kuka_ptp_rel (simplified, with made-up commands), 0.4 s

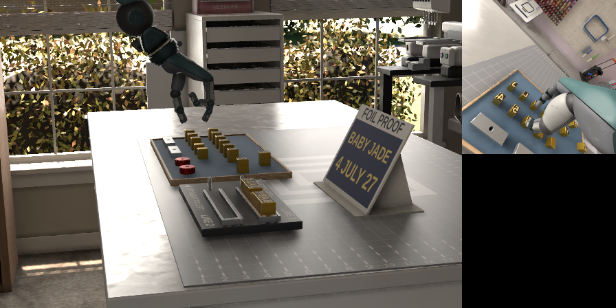R joints 90 68 96 -21 0, 77 -579 80, 0 0 -100, 0 -100 0, 18, tips 15 24 125, 15 70 125, 7 44 74. Torso joints 969. Base. Camera -1491 -364 348, 96 -18 -22, -19 -98 -2

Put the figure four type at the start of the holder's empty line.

PTP_REL {A1 0.06, A2 0.00, A3 0.00, A4 0.00, A5 -0.03}
GRIP(17.2)
SET_base({forward 65.1, left 0.0, turn_left 0.00})
